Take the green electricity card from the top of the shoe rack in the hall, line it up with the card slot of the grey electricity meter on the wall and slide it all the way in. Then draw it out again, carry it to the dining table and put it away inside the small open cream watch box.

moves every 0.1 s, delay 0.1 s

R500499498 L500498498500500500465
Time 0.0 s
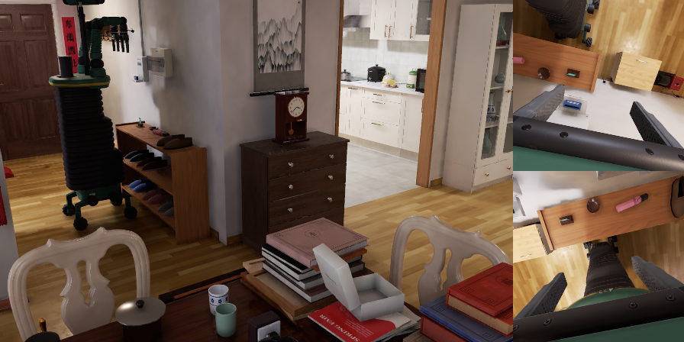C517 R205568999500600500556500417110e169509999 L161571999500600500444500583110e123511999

L501502497
L502508497501500499500
L505518495502500497500
L509529493503500495500
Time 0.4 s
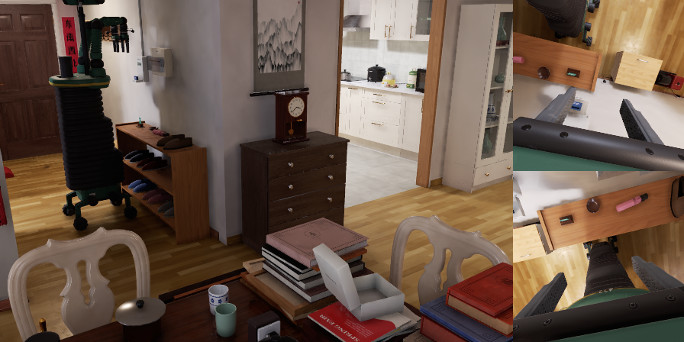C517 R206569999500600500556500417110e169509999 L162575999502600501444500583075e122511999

L512538492504500494500
L515544492505500494500
L516547492505500493500
L516548492505500493500
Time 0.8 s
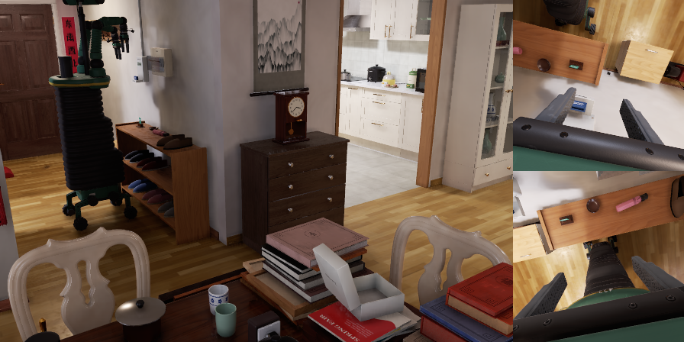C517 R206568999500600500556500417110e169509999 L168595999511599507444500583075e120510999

L516548492505500493500
L515547491505500493500
L515547491505500492500
L516548492505500492500
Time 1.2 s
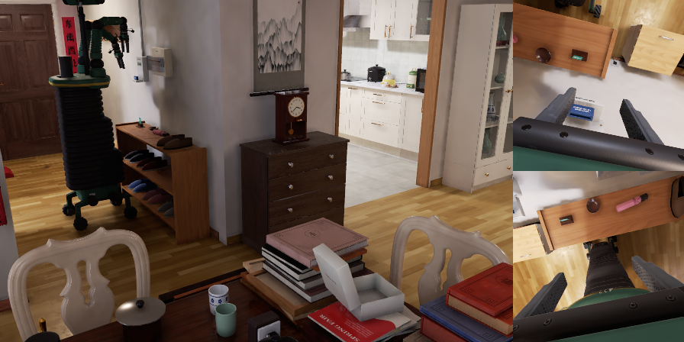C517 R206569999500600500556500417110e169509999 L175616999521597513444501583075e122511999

L516548492506500493500
L516548492506500493500
L516548492505500493500
L515548492505500493500
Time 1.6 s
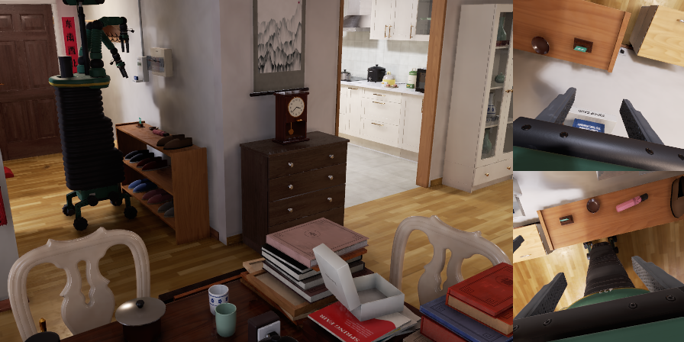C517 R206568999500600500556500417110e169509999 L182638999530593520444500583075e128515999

L514548492505500493500
L515548493505500492500
L516547493505500492500
L517547492505500492500
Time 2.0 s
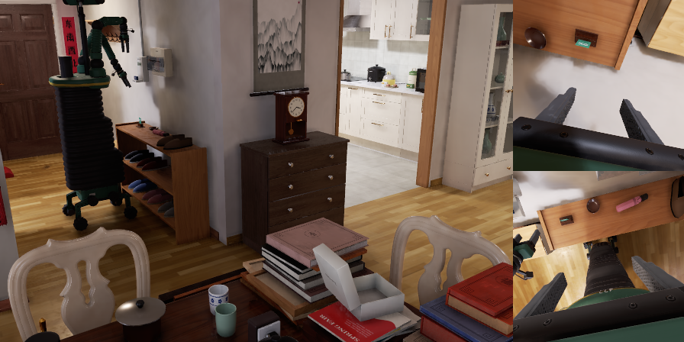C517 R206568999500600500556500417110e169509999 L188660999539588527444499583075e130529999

L517547491505500492500
L517547491505500492500
L517547491505500492500
L516548492505500492500
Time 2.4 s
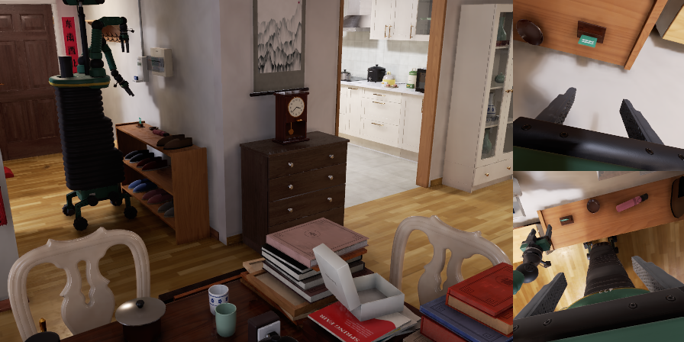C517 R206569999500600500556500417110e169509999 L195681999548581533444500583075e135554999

L516548491505500492500
L516548491505500493500
Re501500502 L515549492505500493500e509569505
L515549492505500493500e506570499
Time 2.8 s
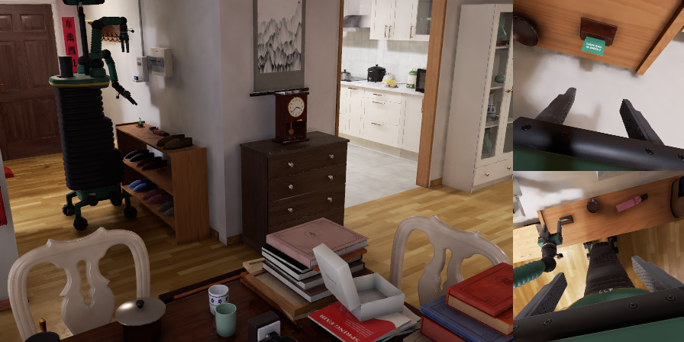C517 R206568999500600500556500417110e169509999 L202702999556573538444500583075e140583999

L514546492505500493500
L512541492504500494500
L509531493503501495500
L506521495502500497500
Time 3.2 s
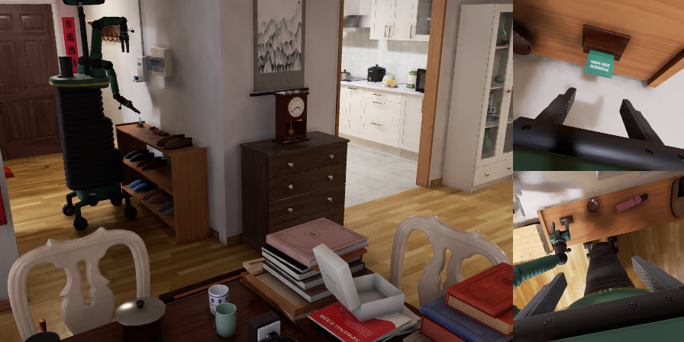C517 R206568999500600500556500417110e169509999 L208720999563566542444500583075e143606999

L503511497501500498500
hold
hold
hold
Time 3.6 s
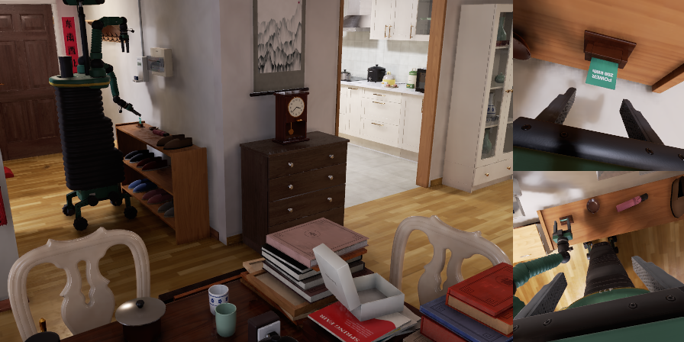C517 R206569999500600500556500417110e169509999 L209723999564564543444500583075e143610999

hold
hold
L500497498
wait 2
L500499499
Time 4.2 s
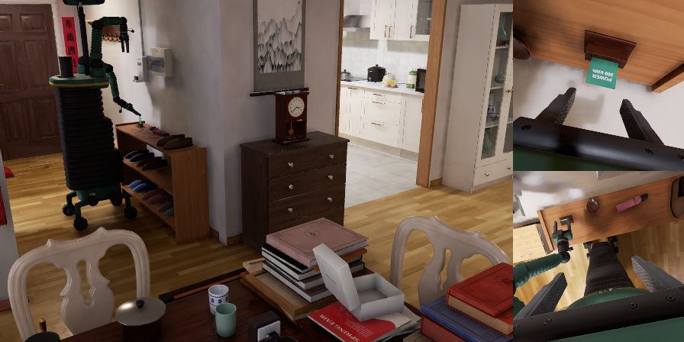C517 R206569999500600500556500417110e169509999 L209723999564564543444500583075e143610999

L501505500
L503511501
L505518502
L506523503501500501500
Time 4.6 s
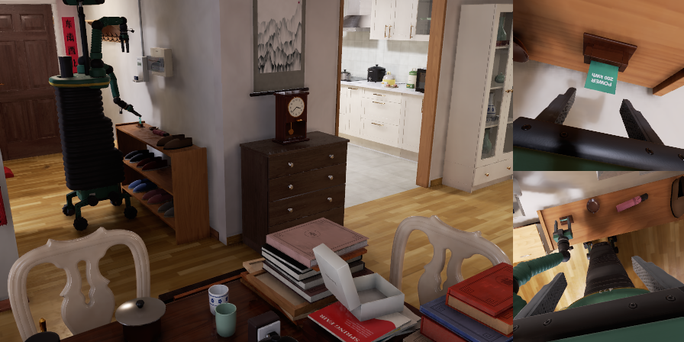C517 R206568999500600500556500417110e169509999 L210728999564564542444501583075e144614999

L505521502
L504514501e499515493
L502506500e497508497
Le499502499
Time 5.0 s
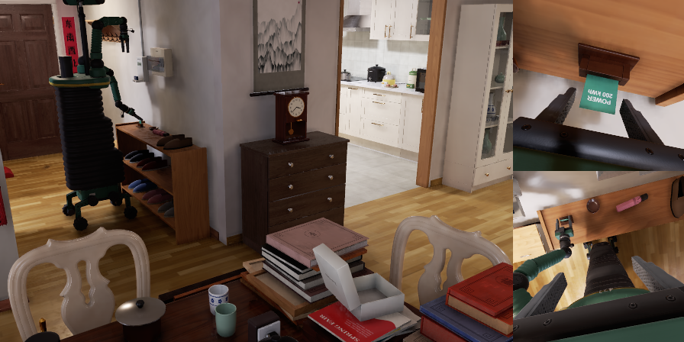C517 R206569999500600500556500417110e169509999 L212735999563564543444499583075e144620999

L499498499
hold
L500498499500500500460
L500498499500500500460
L500498499500500500460
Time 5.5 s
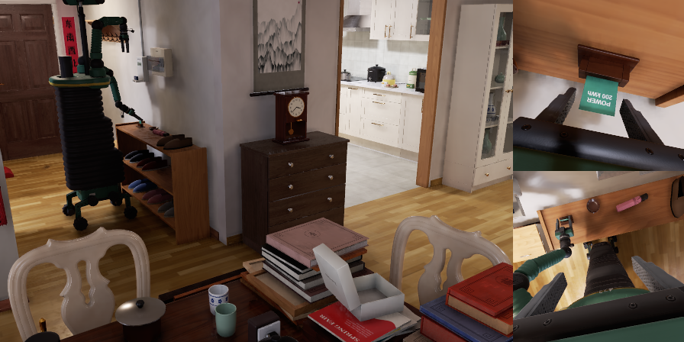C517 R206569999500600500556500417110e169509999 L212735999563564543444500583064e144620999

L500498499500500500460
L500498499500500500490
L499498499500500500490
L499497499500500500490
L500493499
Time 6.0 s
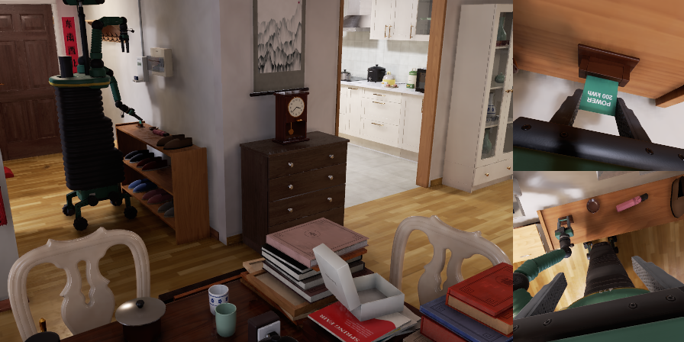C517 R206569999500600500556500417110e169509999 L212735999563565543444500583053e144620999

L500487499
L500479499
L500472498
L499466499
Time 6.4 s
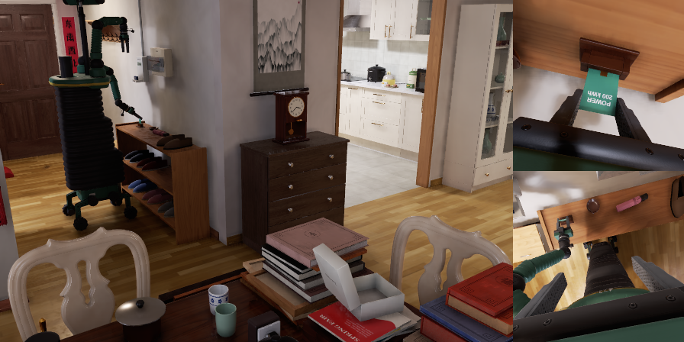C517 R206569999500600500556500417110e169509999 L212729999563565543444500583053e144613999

L497460500
L494454501e492463514
L492450503
L490448504
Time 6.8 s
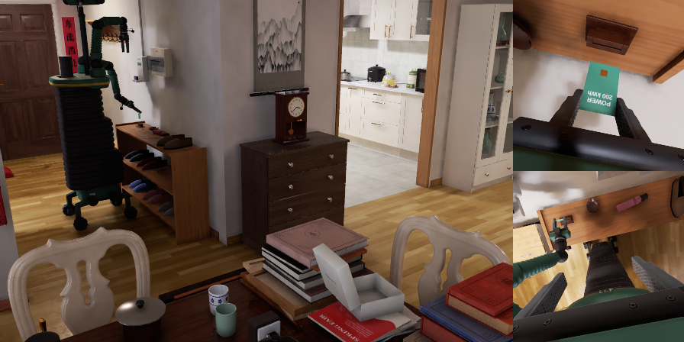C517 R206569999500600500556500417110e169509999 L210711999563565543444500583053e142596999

L490447503
L490447503
L490447504e484452501
L490448504
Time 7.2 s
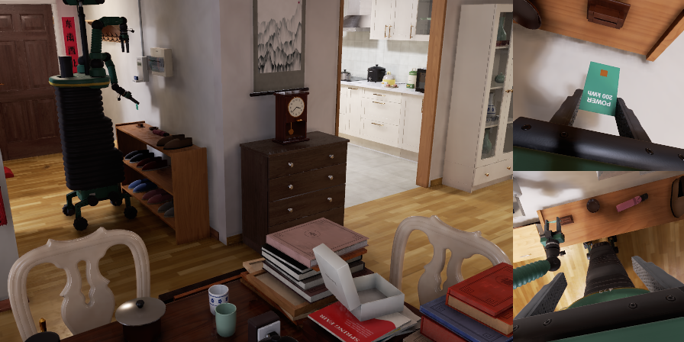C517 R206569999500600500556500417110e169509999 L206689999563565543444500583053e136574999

L489448504
L490447503
L490447503
L490447503e475448479
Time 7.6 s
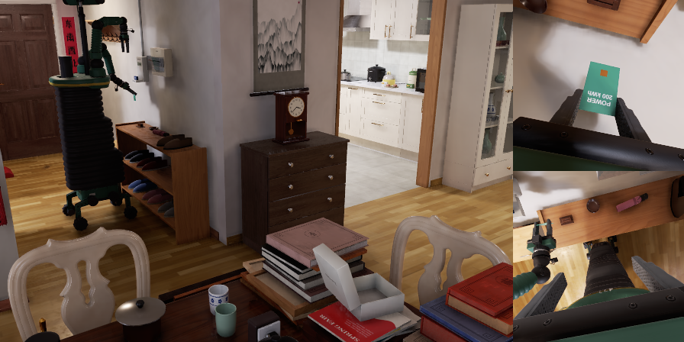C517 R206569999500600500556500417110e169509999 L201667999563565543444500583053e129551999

L490447504500500499500e473449473
L490447504e474449465
L490447503
L489447503
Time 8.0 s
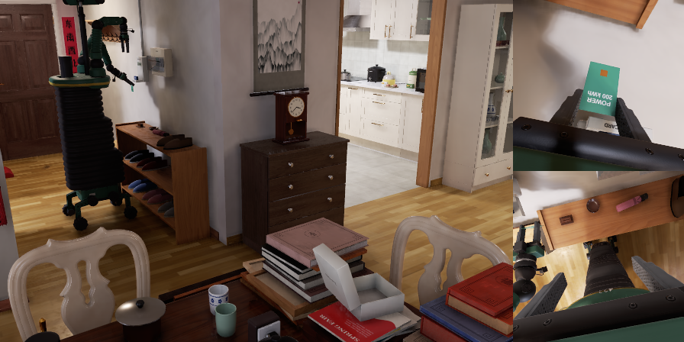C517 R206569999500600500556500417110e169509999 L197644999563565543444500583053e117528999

L490447503
L491447504
L493449505500501499500
L499455511
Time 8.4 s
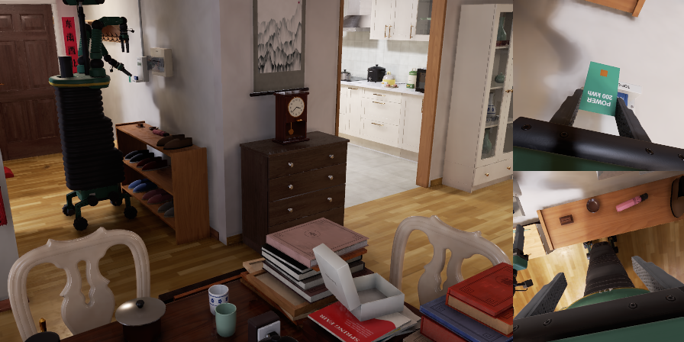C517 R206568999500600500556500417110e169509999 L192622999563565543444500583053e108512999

L506461519
L512468524
L515475526
L513482520501500500500
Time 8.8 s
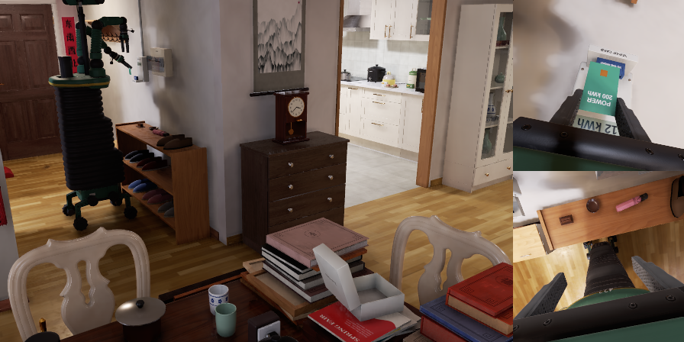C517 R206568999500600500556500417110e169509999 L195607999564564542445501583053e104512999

L508488511
L504492503
hold
L499497497
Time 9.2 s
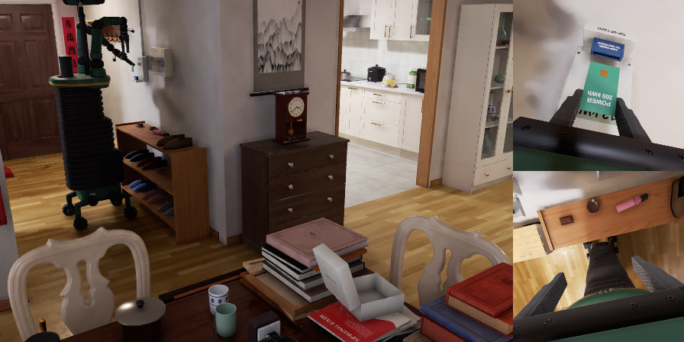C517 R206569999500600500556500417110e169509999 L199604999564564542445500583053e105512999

hold
hold
hold
L502503501
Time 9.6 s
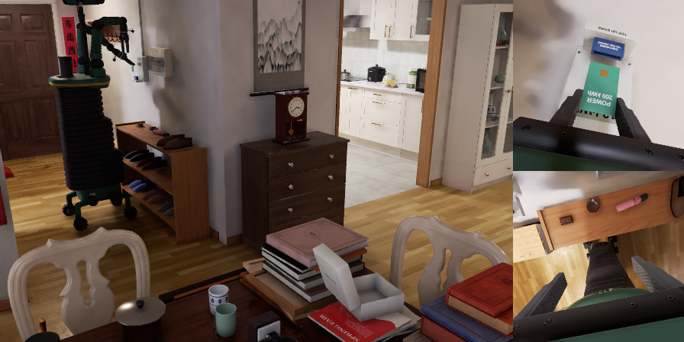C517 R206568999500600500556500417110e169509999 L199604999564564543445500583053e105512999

L505508503
L509513505
L511517507500499500500
L510515507500499500500
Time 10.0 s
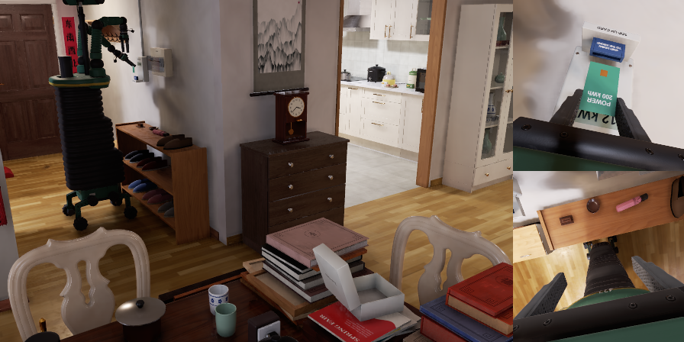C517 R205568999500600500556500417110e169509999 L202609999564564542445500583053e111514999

L507510504
L502504501
R498498497
hold
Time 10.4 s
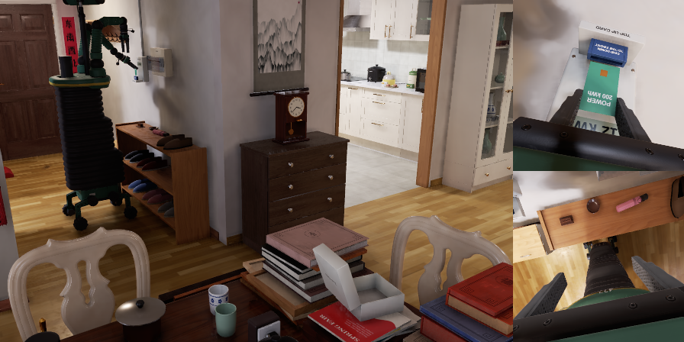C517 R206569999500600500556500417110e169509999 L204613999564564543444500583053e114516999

hold
hold
hold
L501500498
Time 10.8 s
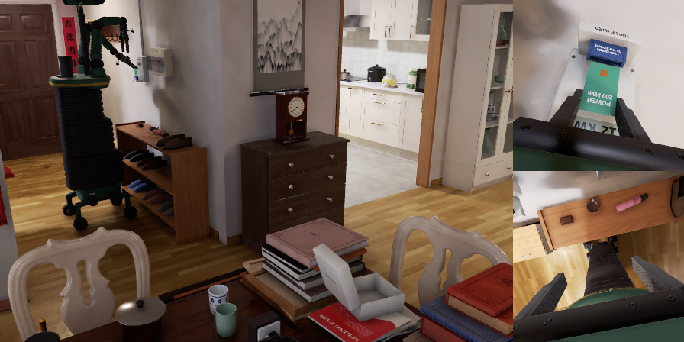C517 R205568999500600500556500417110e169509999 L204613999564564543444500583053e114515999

L501501497
L500503497
L499505498
L499506498
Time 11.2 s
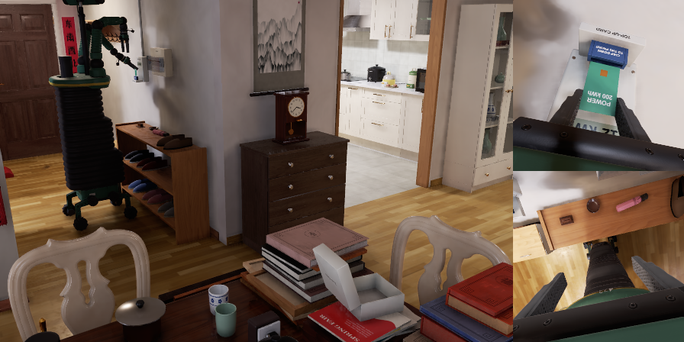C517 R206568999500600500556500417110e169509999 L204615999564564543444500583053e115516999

L499507498
L499509498
L500511498
L500512498
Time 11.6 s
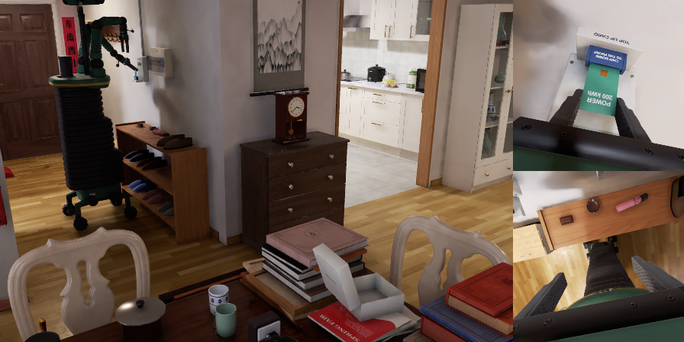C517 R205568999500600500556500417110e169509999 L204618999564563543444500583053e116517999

L501512498
L500509498
hold
L500502498
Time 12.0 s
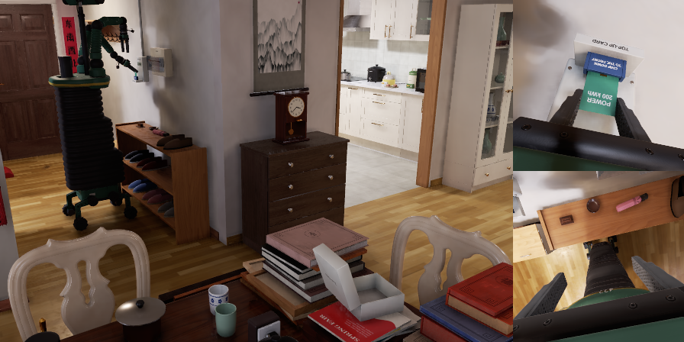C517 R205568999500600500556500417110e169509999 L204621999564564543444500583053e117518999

hold
hold
L500504498
L500506498
L500507498
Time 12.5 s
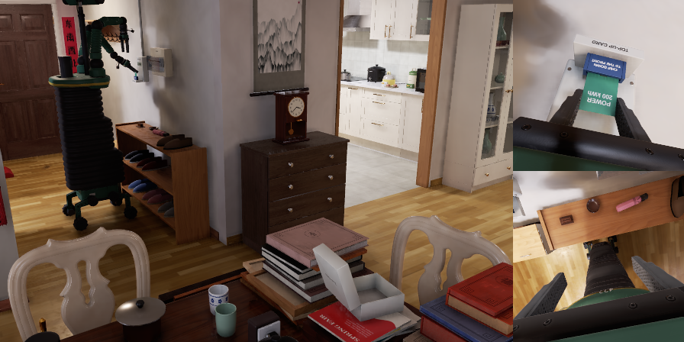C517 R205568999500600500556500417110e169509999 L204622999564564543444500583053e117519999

L500508498
L500508498
L500508498
L500508498
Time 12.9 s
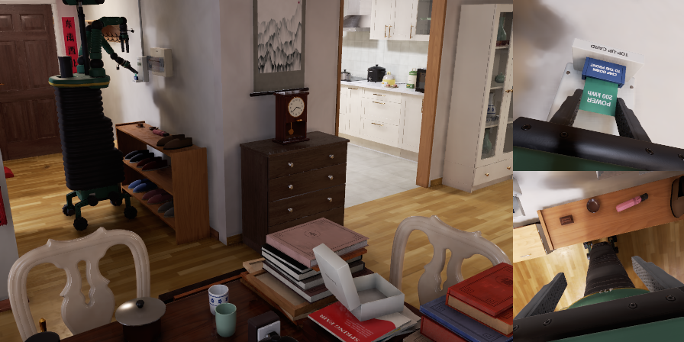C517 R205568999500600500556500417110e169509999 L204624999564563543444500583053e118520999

L500499499
hold
hold
hold
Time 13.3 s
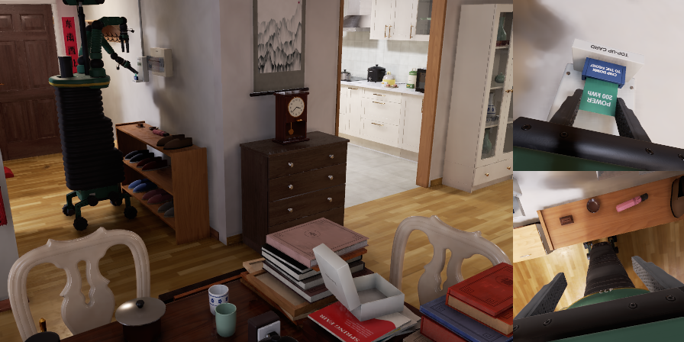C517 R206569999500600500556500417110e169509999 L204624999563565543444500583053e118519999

hold
hold
L500493498
L500488498
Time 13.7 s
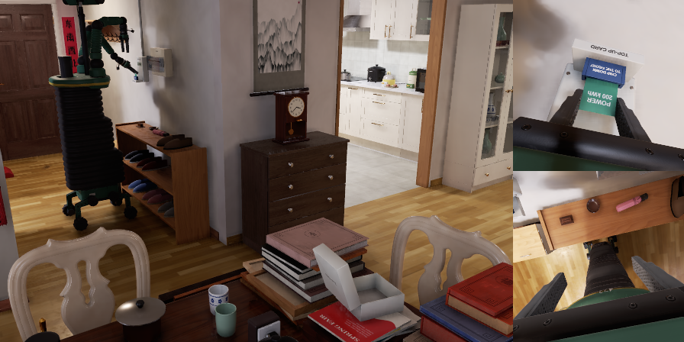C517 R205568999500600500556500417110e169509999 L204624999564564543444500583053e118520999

L500480498
L499473497
L499468497
L497467495
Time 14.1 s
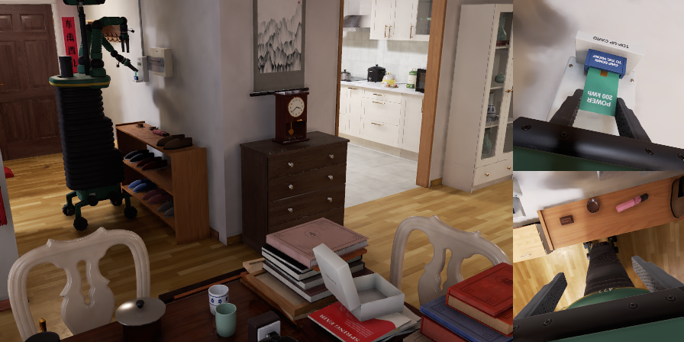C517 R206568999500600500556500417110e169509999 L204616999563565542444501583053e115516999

L485471487
L471483479
L465497478
L462503479
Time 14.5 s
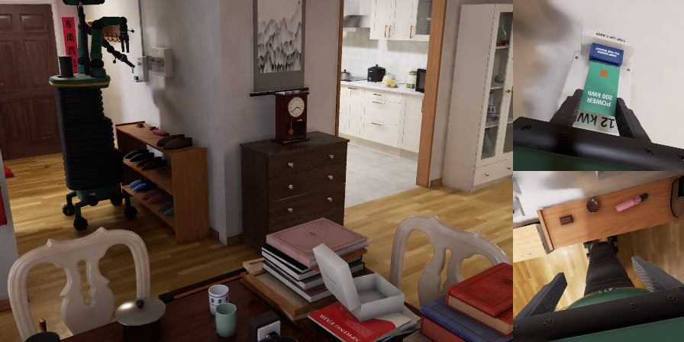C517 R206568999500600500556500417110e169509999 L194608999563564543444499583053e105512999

L461505484499502502500
L461506490499504505500
L462507496499507508500
L463509501500509512500
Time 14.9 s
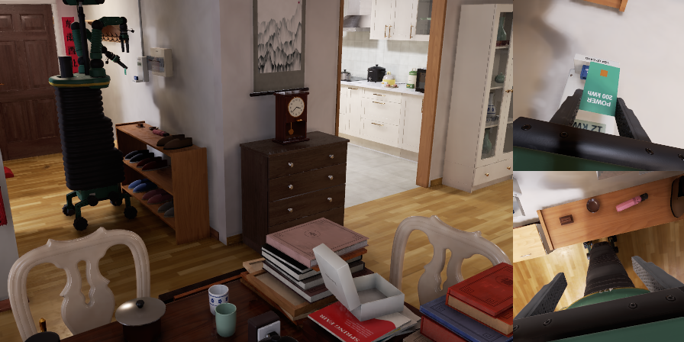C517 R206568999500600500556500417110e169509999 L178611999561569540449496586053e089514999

L461511504500511515500
L458512506500511515500
L455513507500511515500
L454513507500511516500
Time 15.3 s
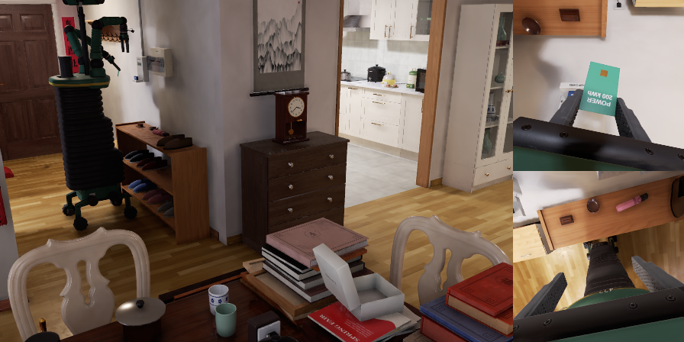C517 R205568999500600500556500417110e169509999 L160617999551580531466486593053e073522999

L454513507500511516500
L454513508500510515500
L454513508500510515500
L454513508500511516500
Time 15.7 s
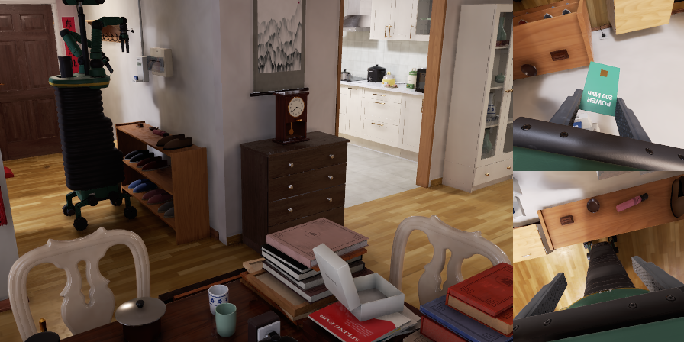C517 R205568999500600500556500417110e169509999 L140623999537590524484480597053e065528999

L454512507500511516500
L454512507500511516500e495507505
L454512508500511516500
L454512509500511516500
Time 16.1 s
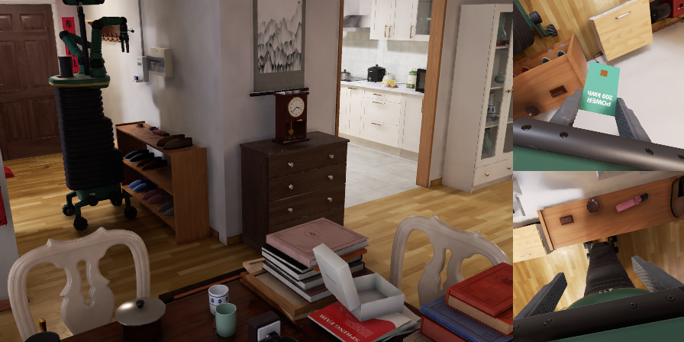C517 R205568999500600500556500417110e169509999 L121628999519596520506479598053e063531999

L454512509501511515500
L454512509501511515500
L454511508500511516500
L454511508500511516500e500504507
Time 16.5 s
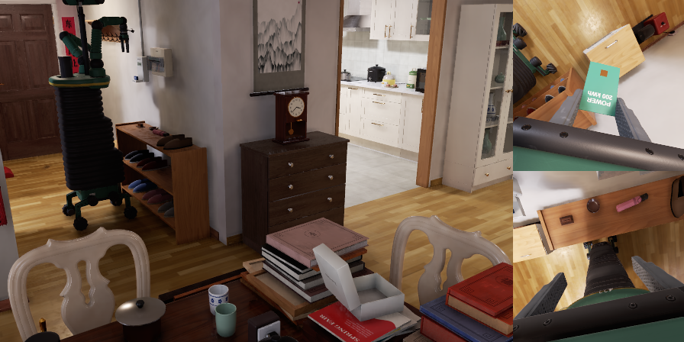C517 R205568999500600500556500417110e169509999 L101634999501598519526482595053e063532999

L454511509501511515500e498505507
L453511510501511515500e499505507
L453511510500511516500e500505508
L454510509500511516500e500506508
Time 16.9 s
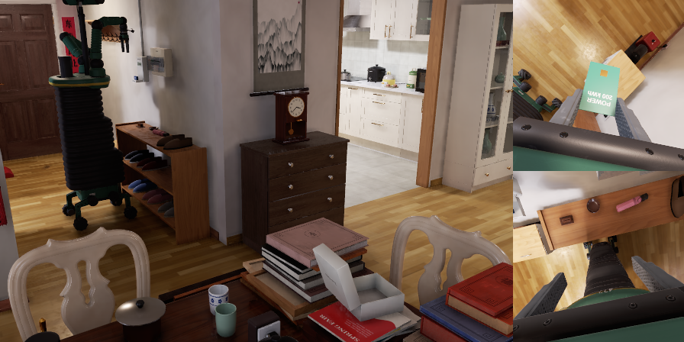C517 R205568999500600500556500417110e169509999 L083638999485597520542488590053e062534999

L457509508501510515500
L461508508501510513500
L470506506501508510500
L480504503500505507500
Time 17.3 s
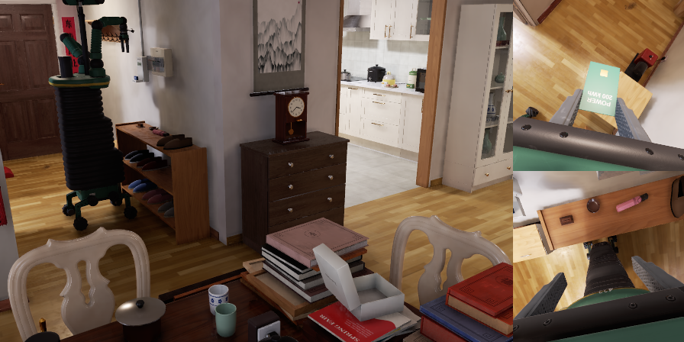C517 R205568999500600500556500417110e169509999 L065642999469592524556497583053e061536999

L490502500500503504500
L497500499500501502500
hold
hold
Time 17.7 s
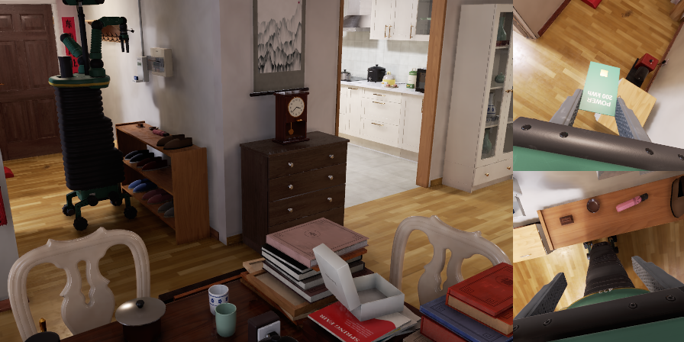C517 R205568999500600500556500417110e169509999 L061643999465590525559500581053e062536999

hold
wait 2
B499496500
B498490501
B496483501
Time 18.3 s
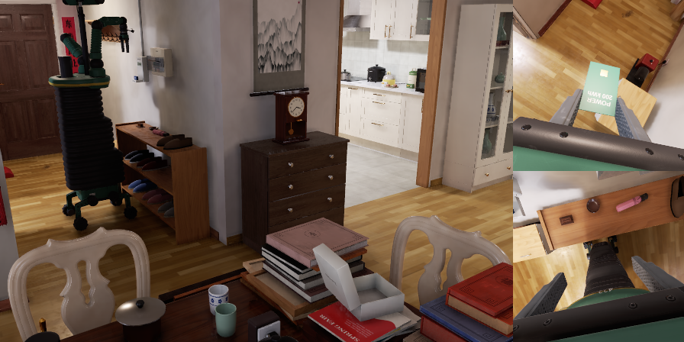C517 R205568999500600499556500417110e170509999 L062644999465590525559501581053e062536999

B494477501
B493470502
B492465503
B490459503
